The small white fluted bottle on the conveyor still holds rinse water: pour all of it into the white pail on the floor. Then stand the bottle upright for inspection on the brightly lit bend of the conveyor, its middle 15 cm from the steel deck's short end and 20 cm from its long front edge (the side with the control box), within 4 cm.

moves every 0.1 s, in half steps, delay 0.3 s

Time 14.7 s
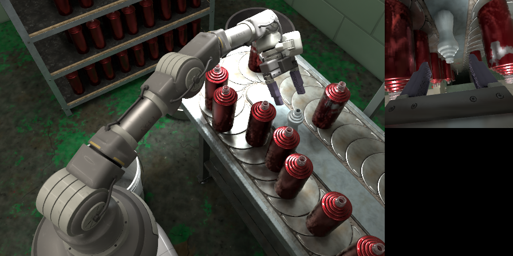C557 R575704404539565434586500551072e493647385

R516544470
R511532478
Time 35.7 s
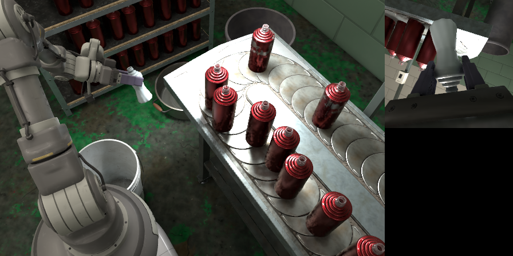C557 R460702433584551518456545578048e413601377

R606472562541530522500
R607478558539528521500
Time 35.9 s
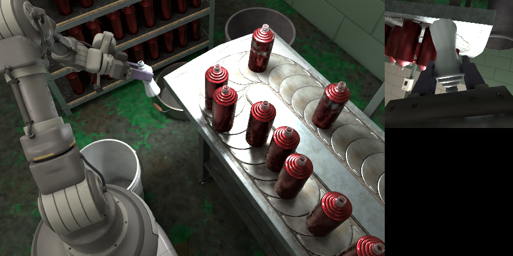C557 R467701437582554517460534585048e418600378

R612486556534524518500
R620498552529520516500
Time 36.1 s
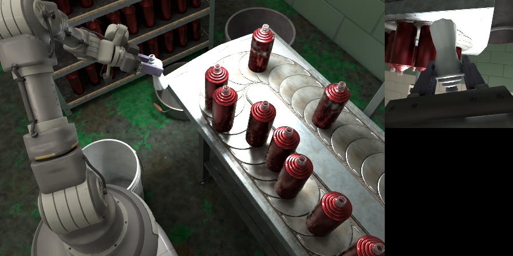C557 R477698443580558516467520592048e423600379

R628514546520514511500
R636528541513510506500e580544539
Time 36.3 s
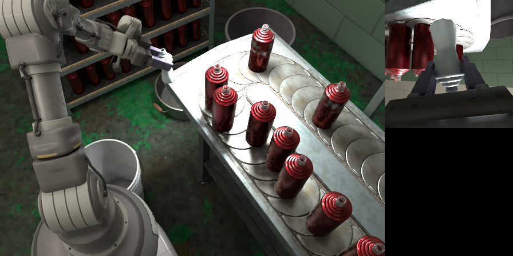C557 R483697447578560516472511595048e428600380

R640540535508504502500
R639548531
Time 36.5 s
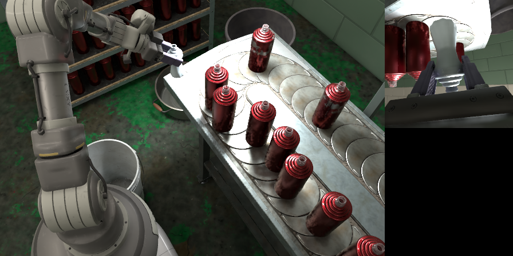C557 R494697452576563516478502597048e433602382

R632554529
R622558525
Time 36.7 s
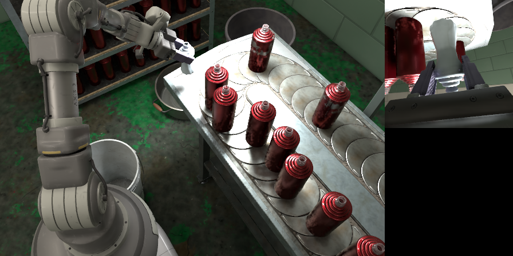C557 R502699454576564516480500598048e439606386

R604558522
R585556517
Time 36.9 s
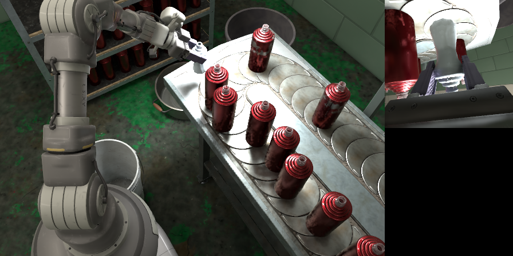C557 R512702456575564516480499598048e445611389

R561550512
R542544507
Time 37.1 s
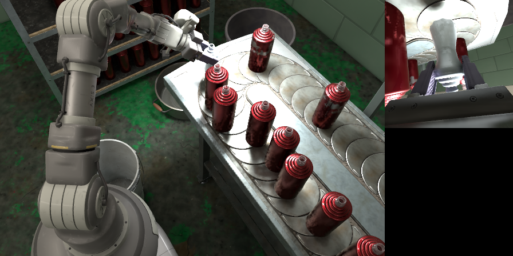C557 R521707458575564516480499598048e450616391

R524534504
R512526502
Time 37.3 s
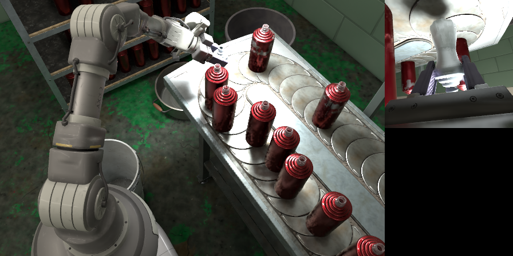C557 R528711460575564516480498598048e453620393

R504518501
hold
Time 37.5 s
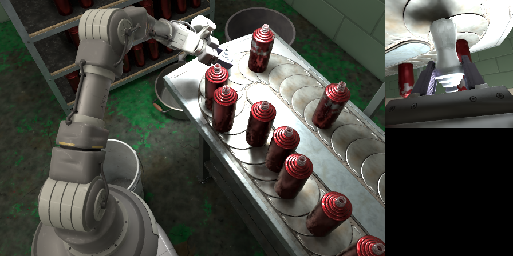C557 R531714461575564517480498598048e455623394

hold
R498504499
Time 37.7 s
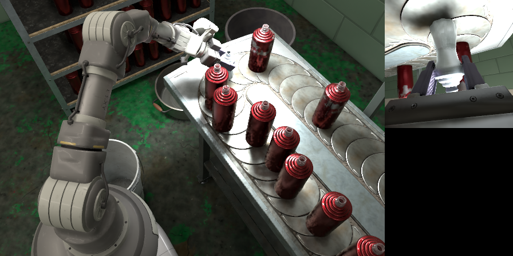C557 R532716461575563517480498598048e455625395

hold
hold
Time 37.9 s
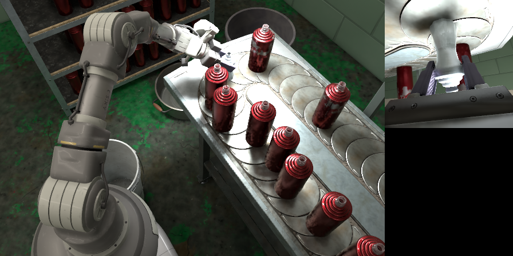C557 R532717461576563517479499598048e455625395

hold
R500500500500500500500
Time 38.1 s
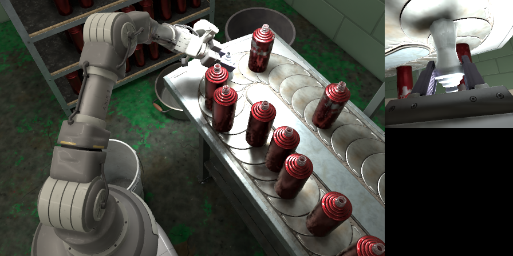C557 R532717461576563517479499598048e455625395

hold
hold
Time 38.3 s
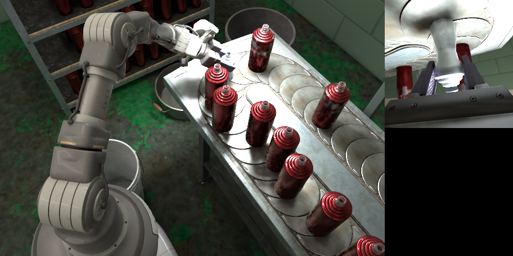C557 R532717461576563517479499598048e455625395

hold
hold
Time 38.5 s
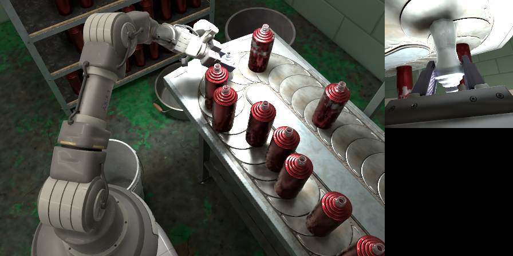C557 R532717461576563517479499598048e455625395

hold
hold
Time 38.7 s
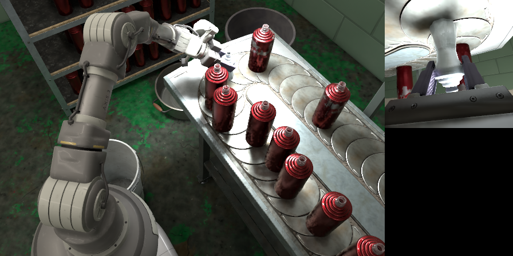C557 R532717461576563517479499598048e455625395

hold
hold
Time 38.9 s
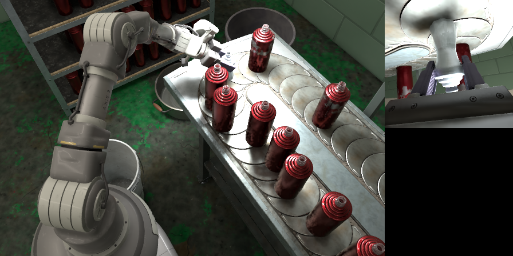C557 R532717461576563517479499598048e455625395

R500500500500500500528
hold
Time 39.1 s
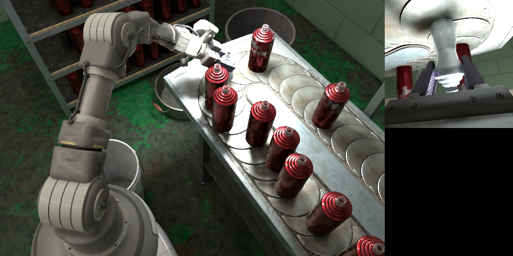C557 R532717461576563517479499598048e455625395

hold
hold
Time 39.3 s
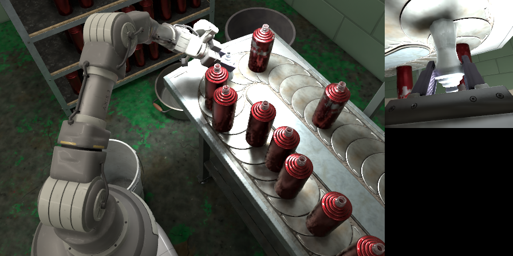C557 R532717461576563517479499598048e455625395

hold
hold
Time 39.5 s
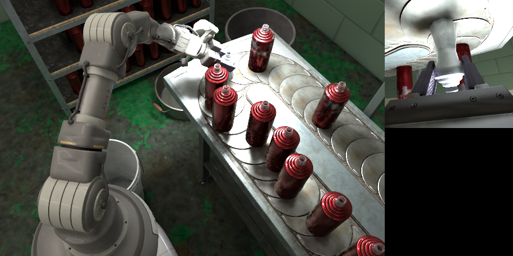C557 R532717461576563517479499598058e455625395

R498498499
R494498498
